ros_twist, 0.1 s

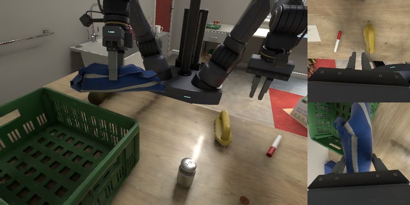R 580 -117 265, 35 11 -93, -89 -28 -37, 72. L 405 299 201, 0 1 -100, -17 -99 -1, 15. Base. Camera 975 124 480, -79 -25 -56, -33 94 4

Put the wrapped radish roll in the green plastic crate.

right_twist: {linear: {x: 0.167, y: -0.150, z: 0.011}, angular: {x: -0.01, y: 0.01, z: -0.55}}
right_gripper: {position: 0.063}
left_twist: {linear: {x: 0.000, y: 0.000, z: 0.000}, angular: {x: 0.00, y: 0.00, z: 0.00}}
left_gripper: {position: 0.015}
cmd_vel: {linear: {x: 0.000, y: 0.000}, angular: {z: 0.00}}
